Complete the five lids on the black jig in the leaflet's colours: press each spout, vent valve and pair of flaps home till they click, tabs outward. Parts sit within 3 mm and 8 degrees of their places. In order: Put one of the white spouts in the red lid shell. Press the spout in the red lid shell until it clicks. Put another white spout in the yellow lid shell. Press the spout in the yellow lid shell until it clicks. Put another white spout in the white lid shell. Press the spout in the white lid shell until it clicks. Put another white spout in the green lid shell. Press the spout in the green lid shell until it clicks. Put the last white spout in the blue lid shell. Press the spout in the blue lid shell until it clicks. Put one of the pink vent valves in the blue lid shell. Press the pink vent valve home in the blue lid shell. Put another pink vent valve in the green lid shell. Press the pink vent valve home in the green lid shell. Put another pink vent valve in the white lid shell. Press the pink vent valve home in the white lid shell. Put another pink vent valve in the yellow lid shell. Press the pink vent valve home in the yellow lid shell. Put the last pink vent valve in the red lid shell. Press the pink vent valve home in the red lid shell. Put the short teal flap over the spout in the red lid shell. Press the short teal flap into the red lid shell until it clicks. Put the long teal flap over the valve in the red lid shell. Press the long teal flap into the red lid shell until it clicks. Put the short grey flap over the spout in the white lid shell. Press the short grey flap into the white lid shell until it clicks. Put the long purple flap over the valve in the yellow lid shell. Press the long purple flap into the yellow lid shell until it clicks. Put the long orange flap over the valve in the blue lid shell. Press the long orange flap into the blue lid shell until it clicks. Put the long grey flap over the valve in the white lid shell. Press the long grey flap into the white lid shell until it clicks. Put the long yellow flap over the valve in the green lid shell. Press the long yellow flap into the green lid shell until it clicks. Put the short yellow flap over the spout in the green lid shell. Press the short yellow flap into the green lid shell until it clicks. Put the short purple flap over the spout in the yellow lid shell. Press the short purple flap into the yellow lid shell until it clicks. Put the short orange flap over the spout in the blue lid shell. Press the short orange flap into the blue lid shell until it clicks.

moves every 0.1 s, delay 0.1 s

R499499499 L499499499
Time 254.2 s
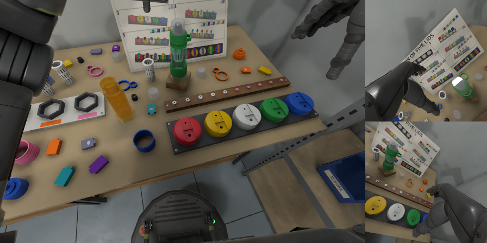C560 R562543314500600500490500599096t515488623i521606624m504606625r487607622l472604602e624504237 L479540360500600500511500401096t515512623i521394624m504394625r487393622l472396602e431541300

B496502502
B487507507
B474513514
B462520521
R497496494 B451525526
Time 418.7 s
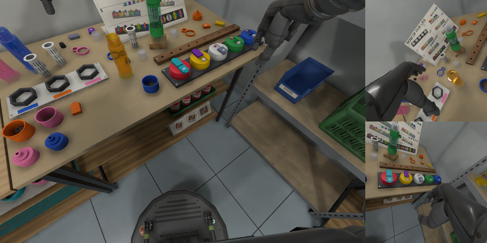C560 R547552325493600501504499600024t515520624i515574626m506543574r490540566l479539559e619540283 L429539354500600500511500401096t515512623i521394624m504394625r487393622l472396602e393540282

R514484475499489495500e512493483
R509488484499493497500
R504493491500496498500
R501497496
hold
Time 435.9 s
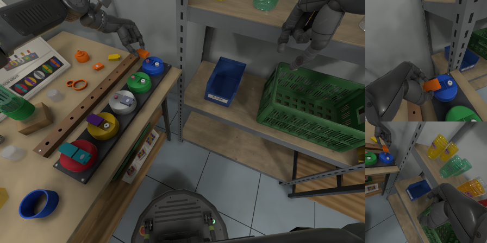C560 R553547316500600500489500599024t515520624i515574626m506543574r490540566l479539559e623538277 L462589377539590484461500408014t516474624i516434626m507456564r490458557l479459552e405542290

L506505496
L502509498
L500511498
L499510499
L499506499
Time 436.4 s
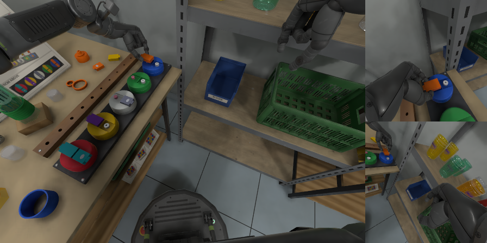C560 R553547316500600500489500599024t515520624i515574626m506543574r490540566l479539559e623538277 L463594377539590483461500408014t516474624i516434626m507456564r490458557l479459552e405544291

L500504499
L501501498
L501500498t500496499i500505499
L501500498t500499500i500502500
Lt500501500i500499500
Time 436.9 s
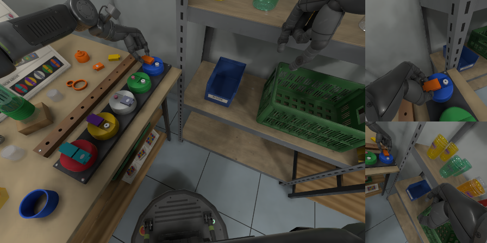C560 R553547316500600500489500599024t515520624i515574626m506543574r490540566l479539559e623538278 L464595377539590484461500408014t516474624i515434626m507456564r490458557l479459552e405545291

Lt500501500i500498500
Lt500502500i500497500
Lt500502500i500497500
Lt500506500i500493500m500500502r500500501l500500501
Lt499506500i500493500m500501505r500500502
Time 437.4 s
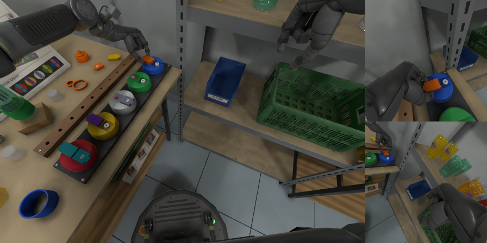C560 R553547316500600500489500599024t515520624i515574626m506543574r490540566l479539559e623538278 L464595376539590483461500408019t516477624i516431625m507456565r490458558l478459552e405545291

Lt499506500i500494500m500500506r500503504l500502505
Lt498505500i499499500m500500506r500502506
Lm499500505l500500503
Lt499500500r500499503l501500502
Lt500498500i500502500r500500503l501500503
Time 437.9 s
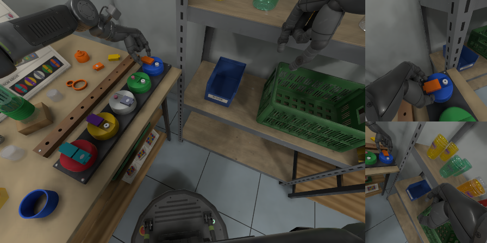C560 R553547316500600500489500599024t515520624i515574626m506543574r490540566l479539559e623538277 L464595376539590483461500408027t515483624i515426626m506457573r490460564l478460557e405545291

Lt501492499i501507499m500500499r500500501l501500501
Lt501487498i502512497m500500497r500500497l500499498
Lt501487498i502512497r500500497
L500495499t500494499i500503499m500500497r500500497l501500498
L500487499t499507501i498491502m500500502r500500502l500500502e501491499
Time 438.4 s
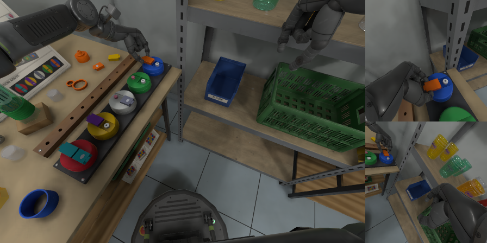C560 R553547316500600500489500599024t515520624i515574626m506543574r490540566l479539559e623538278 L464595376539590483461500408014t516474623i516434624m506457570r490460563l479460556e405544291

L500484494t499508501i498490502l500500502
L500488485l500500502
L500496480t500502500i500499500m500500502r500500502
L500499482t500499500i500502500l500501501
L499504488
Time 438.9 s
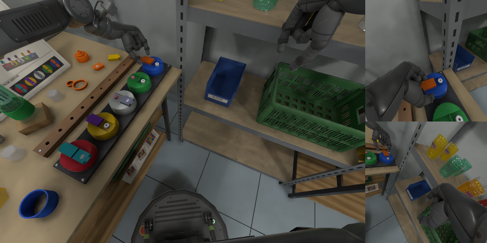C560 R553547316500600500489500599024t515520624i515574626m506543574r490540566l479539559e623538278 L464591370539591484461500408025t515481624i515425626m506457574r490460566l479460559e400540287

L499507494
L500509498
L500509499
L499510498
hold
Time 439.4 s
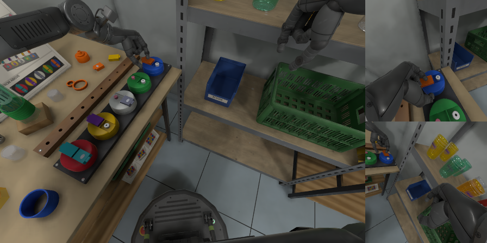C560 R553547316500600500489500599024t515520624i515574626m506543574r490540566l479539559e623538278 L464593370540590485462502408023t515480624i516427625m506457574r490460566l478461559e398541287

hold
L500500498498500501500
L500493499e503492501
L500491505i499499500
L499491512
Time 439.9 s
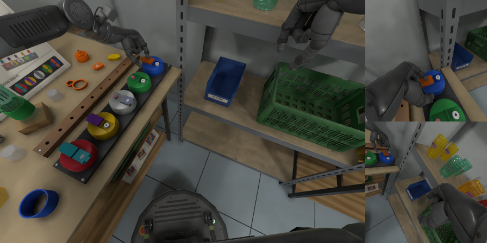C560 R553547316500600500489500599024t515520624i515574626m506543574r490540566l479539559e623538277 L464591370540590484462500408023t515480624i515426626m506457574r490460566l478461559e399539287

L499495515
L500500515
L500508510
L500512504
L499510500
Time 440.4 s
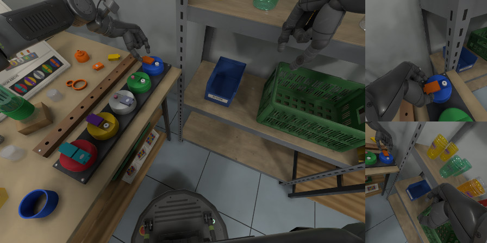C560 R553547316500600500489500599024t515520624i515574626m506543574r490540566l479539559e623538277 L464593376539590483461500408023t515480624i515426625m506457574r490460566l478461559e405543290

L499505499
L500501500
L501500502
L502500503
L502500503
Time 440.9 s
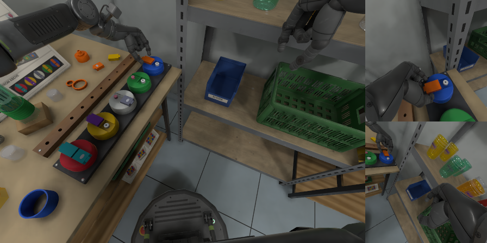C560 R553547316500600500489500599024t515520624i515574626m506543574r490540566l479539559e623538278 L464595377539590483461500408025t514482624i515426625m506457574r490460566l478461559e406544291

Lt501498500
Lt501496500
L499500496t501495500
L498500493t501494500
L498500493
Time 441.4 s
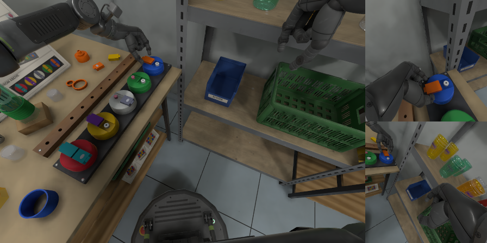C560 R553547316500600500489500599024t515520624i515574626m506543574r490540566l479539559e623538278 L464595377539590483461500408023t515480624i515426625m506457574r490460566l478461559e405544291

L499500496t501497500
hold
Lt501499500
Lt501500500
L500495499
L500487499e502492501
L500484495t500501500e497488497
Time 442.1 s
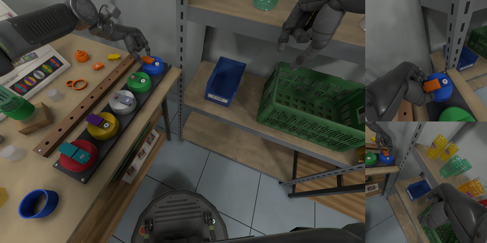C560 R553547316500600500489500599024t515520624i515574626m506543574r490540566l479539559e623538277 L464593376539590483461500408021t516478625i515426625m506457574r490460566l478461559e405543290

L500488485t499502500
L499496480
L499499482
L500503488
L500507494
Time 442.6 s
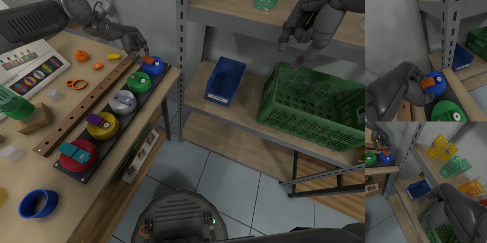C560 R553547316500600500489500599024t515520624i515574626m506543574r490540566l479539559e623538278 L464591369539590484462500408023t515479625i515426625m506457574r490460566l478461559e399539286

L500509498
L499509499
L499509499
Li500499500
hold
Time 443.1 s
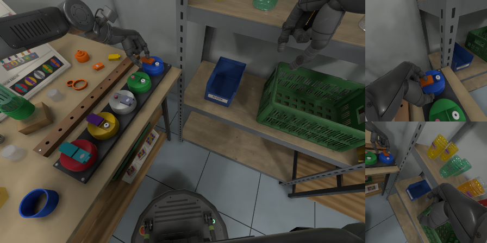C560 R553547316500600500489500599024t515520624i515574626m506543574r490540566l479539559e623538278 L464593370540590485462502408022t515480625i516428625m506457574r490460566l478461559e398541287

hold
Li499498501
L499507497i498497501
L499500497
L499493498
L499491505
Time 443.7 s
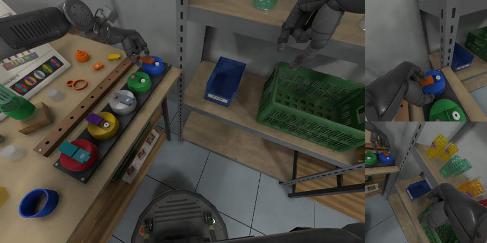C560 R553547316500600500489500599024t515520624i515574626m506543574r490540566l479539559e623538278 L464593369540590484462501408023t515480625i515427625m506457574r490460566l478461559e398540287

L500491512
L500495516i500501500
L500500515e517504511
L499507510e512505507
L499512504
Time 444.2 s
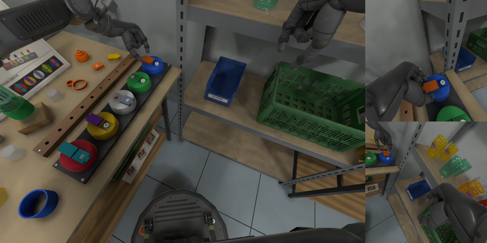C560 R553547316500600500489500599024t515520624i515574626m506543574r490540566l479539559e623538277 L464591376539590483461500408023t515480625i515426626m506457574r490460566l478461559e405542290

L499511500
L499506498
L499501497
L499500496
L498499496
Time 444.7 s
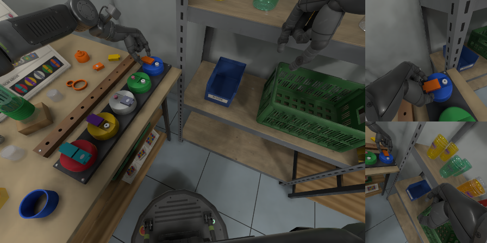C560 R553547316500600500489500599024t515520624i515574626m506543574r490540566l479539559e623538277 L464595376539590484462500408023t515480625i515426626m506457574r490460566l478461559e404544290

L498499496
hold
Li501502500
L501500501i501503499
L502500503
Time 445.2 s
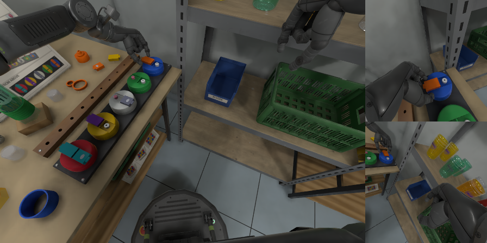C560 R553547316500600500489500599024t515520624i515574626m506543574r490540566l479539559e623538277 L463595375539590484462500408024t515480625i515425626m506457574r490460566l478461559e404543290

L502499502i500503499
Li500501500
Li500500501
Lt501499500i500499501
hold
L499495499
L499487499
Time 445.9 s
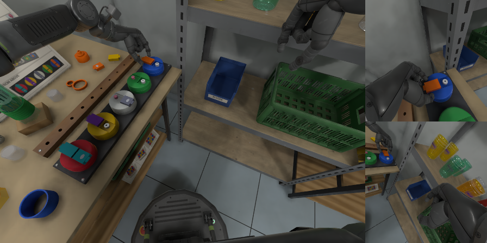C560 R553547316500600500489500599024t515520624i515574626m506543574r490540566l479539559e623538278 L464595376539590483461500408023t515480625i515427626m506457574r490460566l478461559e405544291

L500483494
L500488485
L500497480
L499501482
L500504488
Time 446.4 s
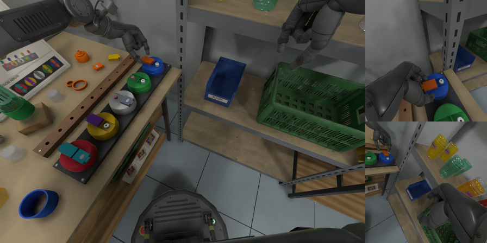C560 R553547316500600500489500599024t515520624i515574626m506543574r490540566l479539559e623538278 L464591371539590484462500408023t515480625i515427626m506457574r490460566l478461559e399540287

L500507494e498498498
L500509498e501501501
L499508500
L499509499i499499500
hold
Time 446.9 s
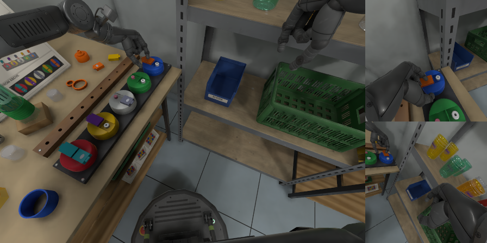C560 R553547316500600500489500599024t515520624i515574626m506543574r490540566l479539559e623538278 L464593370540590485462501408022t515480625i516428625m506457574r490460566l478461559e398540287

hold
L499500498i498497500
L499492498
L500490498i498497500
L502491498
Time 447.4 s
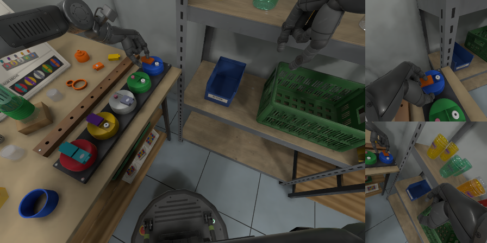C560 R553547316500600500489500599024t515520624i515574626m506543574r490540566l479539559e623538278 L464592369540590484462500408023t515480625i515426625m506457574r490460566l478461559e399539286

L502497497i501501500
L501502497
L500506498
L499508499
L499506500
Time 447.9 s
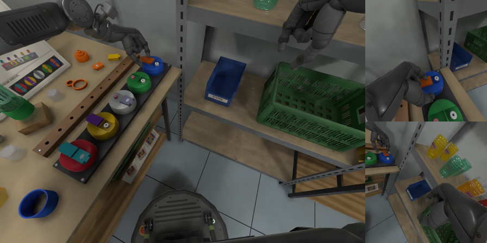C560 R553547316500600500489500599024t515520624i515574626m506543574r490540566l479539559e623538278 L465592368539590483462500408023t515480625i515426625m506457574r490460566l478461559e399540286

hold
L498502499
hold
L497502500i499499501
hold
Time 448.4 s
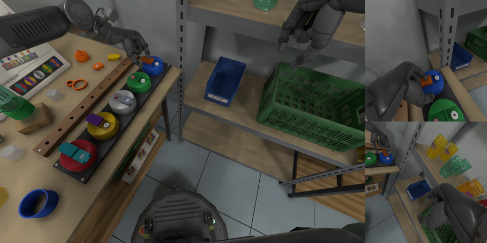C560 R553547316500600500489500599024t515520624i515574626m506543574r490540566l479539559e623538278 L465593369540590484461501408022t515480625i516427625m506457574r490460566l478461559e398540286

L498505499
L498508499i498498500
L498509499
hold
Li497497500
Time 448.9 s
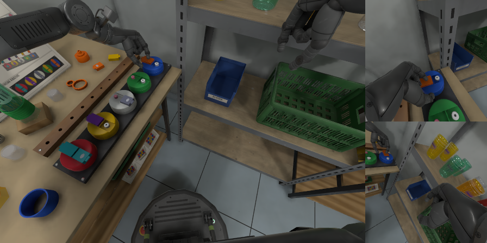C560 R553547316500600500489500599024t515520624i515574626m506543574r490540566l479539559e622538278 L465593370540590485462502408022t515480625i516429625m506457574r490460566l478461559e398541287

Li497496500
hold
L497504498
L497496498i497495501
L497482499
L498464499e503479499
L499448497i501501500e502473496
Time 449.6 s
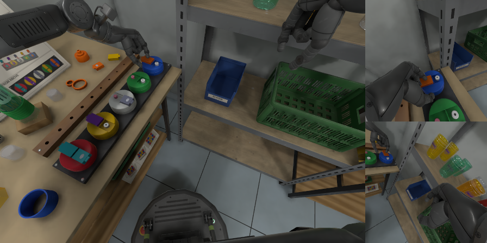C560 R553547316500600500489500599024t515520624i515574626m506543574r490540566l479539559e623538277 L464589369540590484461500408024t515480625i513424626m506457574r490460566l478461559e399537286

L498443493i502503500e501472494
L492449483e491477487
L485460470e478479476
L478476457e467486468
L474488450e463493461
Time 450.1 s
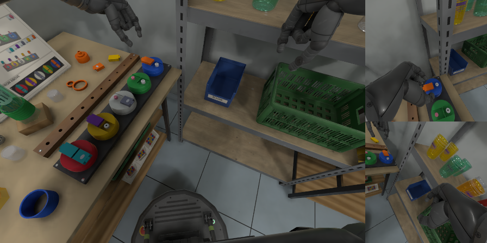C560 R553547316500600500489500599024t515520624i515574626m506543574r490540566l479539559e623538278 L460566361539591484462500408023t515479625i515426626m506457574r490460566l478461559e391526276

L473495447e463499458
L474500447e465503455
L475500447
L474500447
L474500447
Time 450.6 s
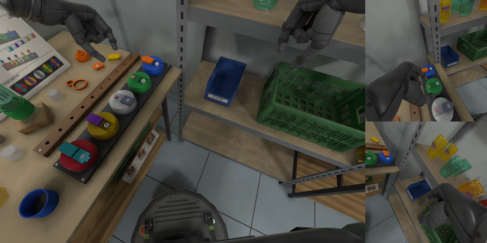C560 R553547316500600500489500599024t515520624i515574626m506543574r490540566l479539559e623538278 L448564335540590484462501407023t515479625i515426626m506457574r490460566l478461559e373527253

L474499446
L474499447
L474500447
L474500447
L474499446
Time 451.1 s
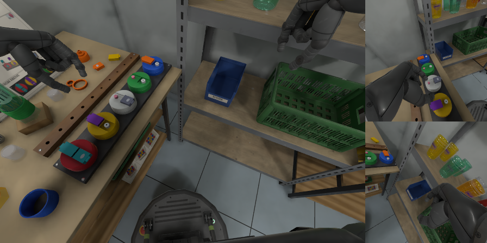C560 R553547316500600500489500599024t515520624i515574626m506543574r490540566l479539559e623538278 L435564308540590484462501407023t515479625i515426626m506457574r490460566l478461559e364540227

L474499447
L472499449499499501500
L467499453500497502500e507538454
L459499460500494503500e509539457
L452500470500490503500e511535465
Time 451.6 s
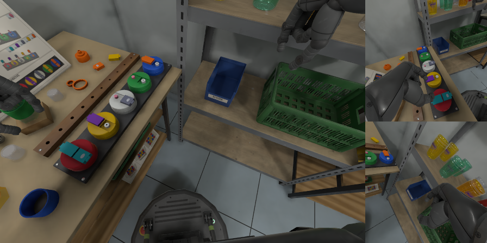C560 R553547316500600500489500599024t515520624i515574626m506543574r490540566l479539559e623538278 L420564284539591486465501406023t515479625i515426626m506457574r490460566l478461559e366559202

L446500480500486504500e511526474
L444499488500484505500e509518481
L443498492500483506500e507511487
L442499493500483506500e506508489
L442499494500482506500e505506491
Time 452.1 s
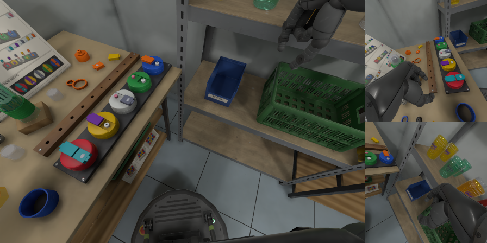C560 R553546316500600500489500599024t515520624i515574626m506543574r490540566l479539559e623538278 L393564275535594497490500400023t515479625i515426626m506457574r490460566l478461559e370568192

L441499494500482506500e503502495
L443499494499482506500e501499497
L443499495498482506500e500498498
L443499495498482507500e499496500
L442498495498482507500e498494501
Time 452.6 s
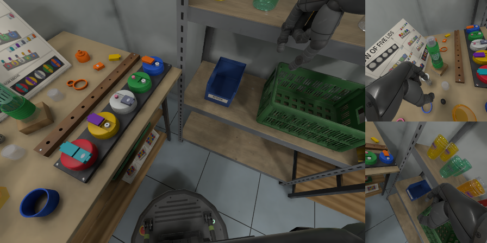C560 R553547316500600500489500599024t515520624i515574626m506543574r490540566l479539559e623538278 L364565273526596505522500402023t515479625i515426626m506457574r490460566l479461559e371569191

L442499495498482506500e497493503
L443498495498482506500e496491505
L443499495498482506500e496490505
L442498495497481506500e495489508
L442498496497481506500e493486512
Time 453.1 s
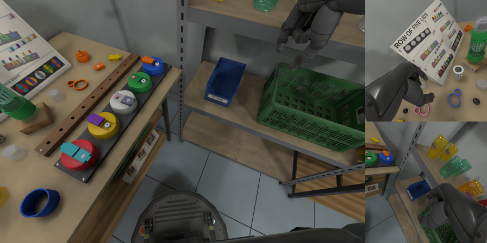C560 R553547316500600500489500599024t515520624i515574626m506543574r490540566l479539559e623538278 L331565270514599508553500415023t515479625i515426626m506457574r490460566l479461559e369564193

L443499496496482506500e493484513
L442499496496482506500e493484516
L443499496496482505500
L443499496496482505500
L445506496496482505500
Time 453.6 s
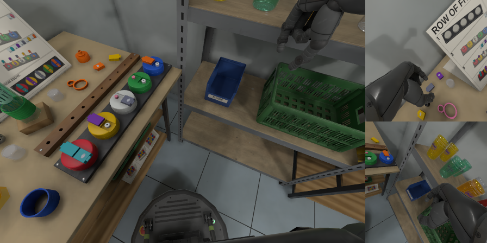C560 R553547316500600500489500599024t515520624i515574626m506543574r490540566l479539559e623538278 L305565267506600505575499434023t515479625i515426626m506457574r490460566l479461559e366556202

L450519496496484504500
L462534497496487503500
L478545499497492503500
L490541499
L497523499
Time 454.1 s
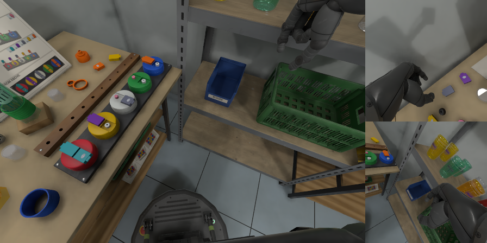C560 R553547316500600500489500599024t515520624i515574626m506543574r490540566l479539559e623538278 L286580265501600500587499451023t515479625i515426626m506457574r490460566l479461559e365553205

hold
hold
hold
hold
hold
L501499500
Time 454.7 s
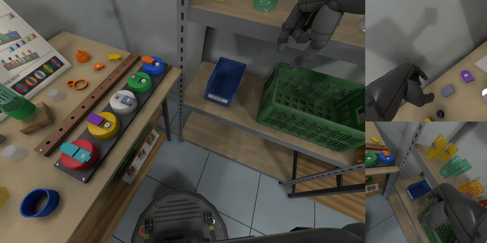C560 R553547316500600500489500599024t515520624i515574626m506543574r490540566l479539559e623538278 L285583265500600500587500451023t515479625i515426626m506457574r490460566l478461559e365553205

L502499501
hold
hold
hold
L501515500
L501529500e503506494
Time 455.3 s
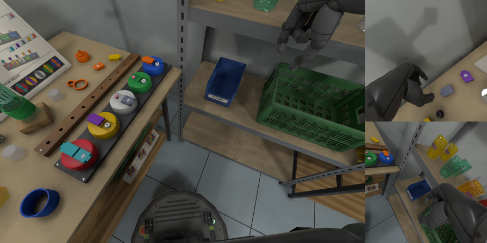C560 R553547316500600500489500599024t515520624i515574626m506543574r490540566l479539559e623538278 L285585266500600500587500451023t515479625i515426626m506457574r490460566l479461559e365553205

L501531499e502508494
L501520500
L501509500
hold
hold
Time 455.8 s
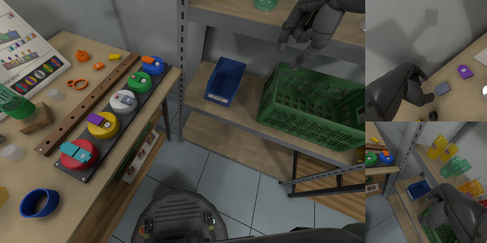C560 R553547316500600500489500599024t515520624i515574626m506543574r490540566l479539559e623538278 L286595266500600500587500451023t515479625i515426626m506457574r490460566l479461559e366555203

hold
L505504503
L509509506
L512516509
L512520510
L509520507
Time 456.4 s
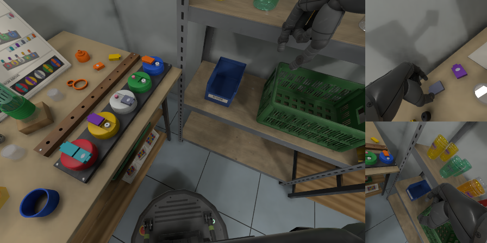C560 R553547316500600500489500599024t515520624i515574626m506543574r490540566l479539559e623538278 L289601269500600500587500451023t515479625i515426626m506457574r490460566l479461559e366556201

L504514503
L501506500
L501501499
hold
Lt500495500i500507500
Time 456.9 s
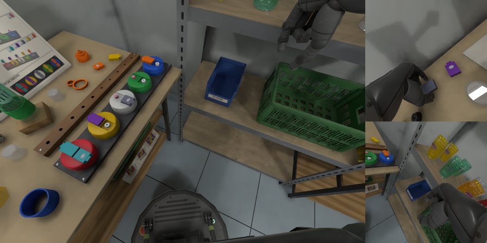C560 R553547316500600500489500599024t515520624i515574626m506543574r490540566l479539559e623538278 L290605270500600500587500451023t515479625i515426626m506457574r490460566l479461559e366556201

hold
Lt500495500i500507500
Lt500495500i500508499
Lt499496500i500508499
Lt500498499i500505499
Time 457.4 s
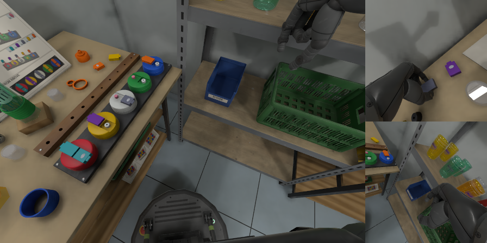C560 R553547316500600500489500599024t515520624i515574626m506543574r490540566l479539559e623538278 L290605270500600500587500451014t515474625i515434626m506457574r490460566l478461559e366556201

Lt500492498i501509498m500500499r500500498l500500499
Lt501486496i502513496m500500497r500500497l501500497
Lt501484496i502515495
Li502516495m500500497r500500497l501499497
Lm500500497r500500497
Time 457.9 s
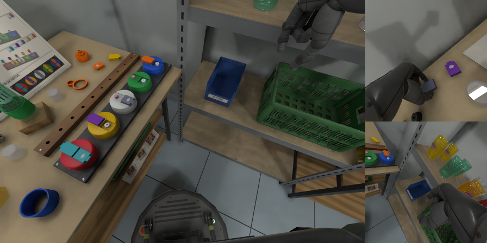C560 R553547316500600500489500599024t515520624i515574626m506543574r490540566l479539559e623538278 L290605269500600500587500451012t515473624i515435625m506457571r490460563l479461556e366556201

Lm500500497r500500497l500500498
Lm500500497r500500497l500500498
L501497500
L501490500m500500497r500499497l500499498
L501479501
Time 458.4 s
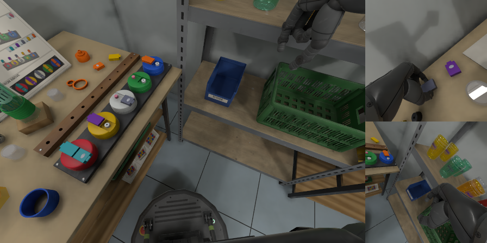C560 R553547316500600500489500599024t515520624i515574626m506543574r490540566l479539559e623538278 L290604269500600500587500451013t515473624i515435625m506457567r491460559l479460553e366556201

L501463501m500500497l500499498
L503451501m500499498r499499499
L514449502500505500500
L529456503500511500500e502505494
L544472504500518500500t502484496m500499499r500499499l500499499e505514485
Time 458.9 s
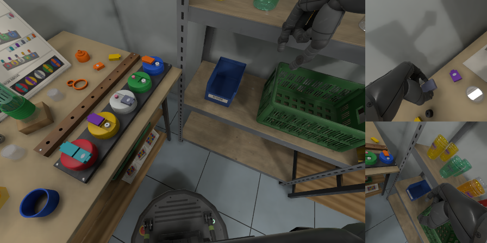C560 R553547316500600500489500599024t515520624i515574626m506543574r490540566l479539559e623538278 L295584270500600500584500445013t515473624i515435625m506456564r490459557l478459551e366555200

L554488505500522500500
L559498506499524500500
L561499507499525499500
L562500507500525499500e508513484
L561500507500525499500e508514486
